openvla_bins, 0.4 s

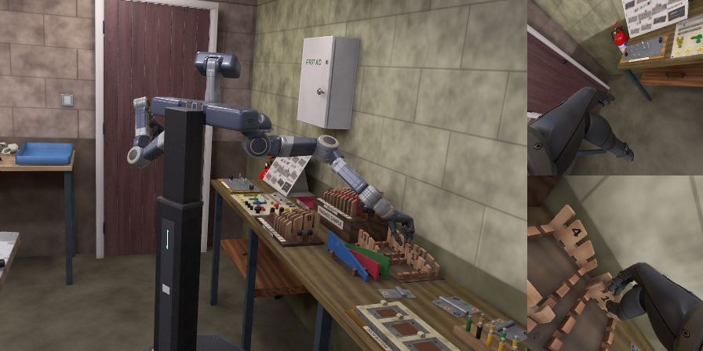R 543 254 1859, 25 97 1, 87 -23 44, 17, tips 15 31 124, 24 63 126, 6 62 125, -10 40 66, -22 39 60. L -563 -172 2546, -8 97 21, -44 16 -88, 96, tips 15 12 123, 21 -106 124, 4 -106 125, -13 -107 122, -28 -104 102. Base. Camera 710, 7 -97 -22

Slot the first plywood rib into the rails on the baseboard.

158 151 106 126 160 132 44 128 128 128 128 128 128 128 128 128 128 128 128 128 128 128 128 128 128 128 128 128 255 128 128 128 128 128 128 128 128 128 128 128 128 128 128 128 128 128 128
